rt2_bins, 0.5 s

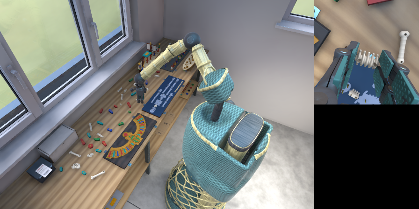R 724 -68 80, 1 1 -100, 57 -82 0, 36. Base. Camera -178 785 1348, 44 -52 -73, -76 -65 1

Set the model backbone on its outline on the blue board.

0 91 43 128 127 128 85 183 128 128 128
